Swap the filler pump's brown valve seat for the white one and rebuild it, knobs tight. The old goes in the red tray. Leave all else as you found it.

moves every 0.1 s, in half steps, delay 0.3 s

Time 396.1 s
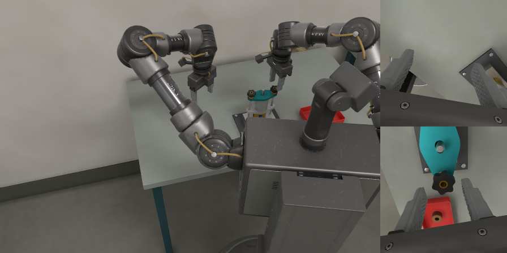C548 R575738519500600500465500594049e618649471 L501736501500600500569500572080e452650465

R503512499 L503500499
R503526499
R502534501
R502532501e510526519
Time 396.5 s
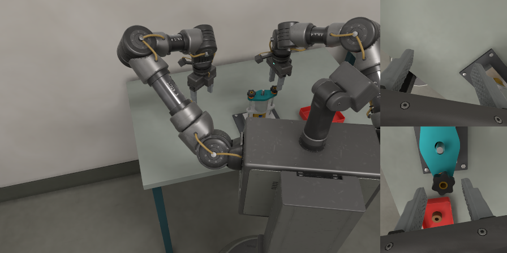C548 R575738519500600500465500594049e618649471 L500736501500600500569500572080e452650465

R500522500
R500510500502500501474
hold
R501498498500500500500
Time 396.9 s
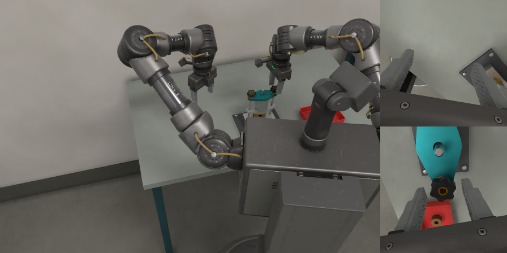C548 R575745519500600500465500594049e619654474 L500736501500600500569500572080e452650466

hold
hold
hold
R500498500500506500500
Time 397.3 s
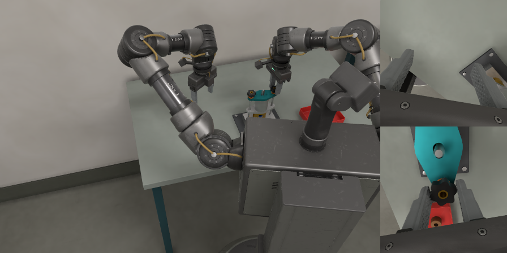C548 R575745519500600500465500594032e619654475 L501736501500600500569500572080e452650466

R500498500500540500500
R500498500500582500500
R500498500500606500500
R500500500500610500500
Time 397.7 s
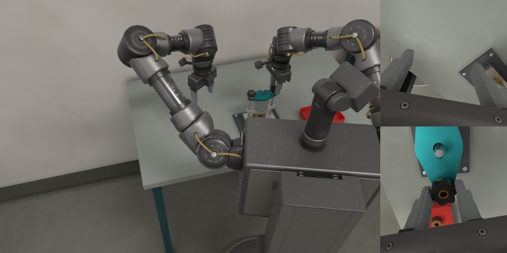C548 R575745519500600500473500596032e620655475 L501736501500600500569500572080e452650466

R499500502500612500500
R499500502500612500500
R502500501500612500500
R502500501500604500500
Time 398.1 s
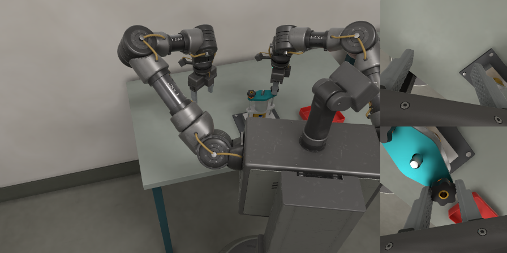C548 R575745519500600500542500591034e621659478 L501736501500600500569500572080e452650466

R502500501500570500500e503506504
hold
hold
hold
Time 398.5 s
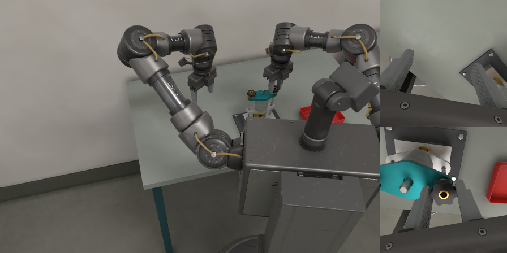C548 R575745519500600500589500546033e623663480 L501736501500600500569500572080e452650466

hold
hold
R500500500500502500514
hold
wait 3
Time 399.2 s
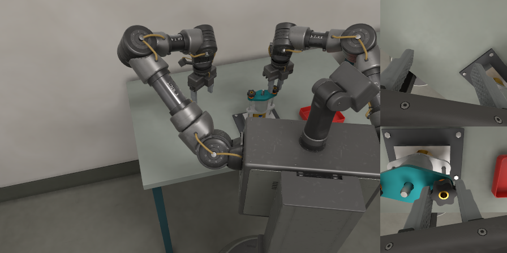C548 R575745519500600500590500544032e622662480 L501736501500600500569500572080e452650466

R501500498
R501498498
R500486500
R500470500
R504454500e497464480
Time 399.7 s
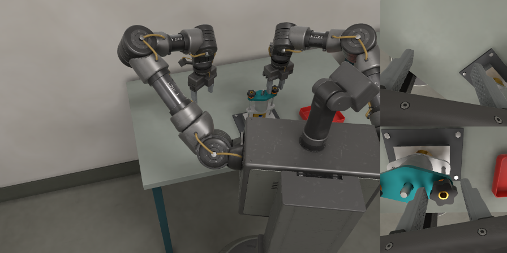C548 R575745519500600500590500543046e622663480 L501736501500600500569500572080e452650466

R515446501500500500534e502456476
R545454509e527462483
R577472517e557474492
R607490524e578486499
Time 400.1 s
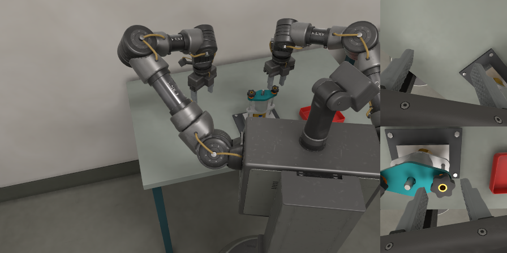C548 R575739519500600500590500543046e622659478 L501736501500600500569500572080e452650466

R622502527500500500500
R630506529
R626508527
R618506525
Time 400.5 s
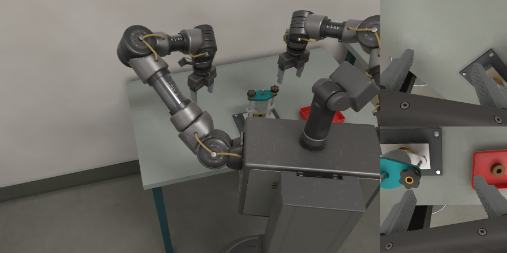C548 R595734524500600500590500543080e636653476 L501736501500600500569500572080e452650466

R604506522
R576504519
R549504511
R520500504
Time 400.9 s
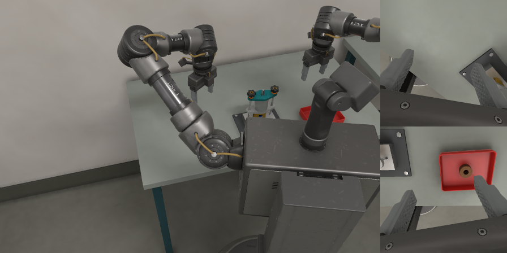C548 R616735529500600500590500543080e648653476 L501736501500600500569500572080e452650466

R506500501
hold
hold
hold
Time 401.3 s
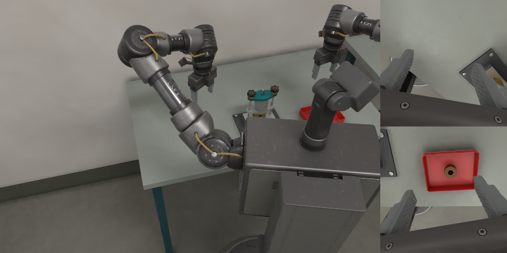C548 R625736531500600500590500543080e654654475 L501736501500600500569500572080e452650466

hold
hold
hold
hold
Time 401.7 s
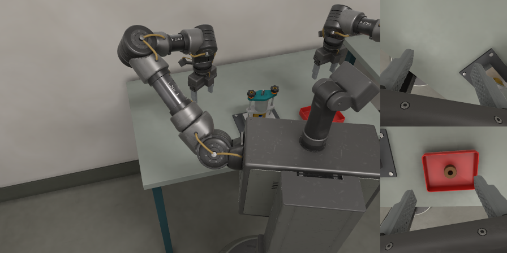C548 R625736531500600500590500543080e654654475 L501736501500600500569500572080e452650466

hold
hold
hold
hold
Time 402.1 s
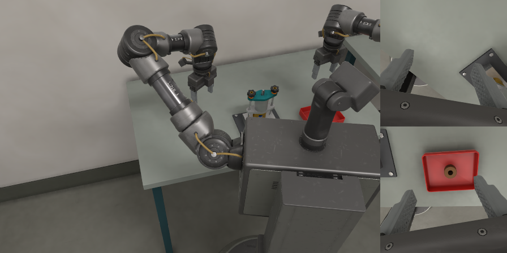C548 R625736531500600500590500543080e654654475 L501736501500600500569500572080e452650466

done
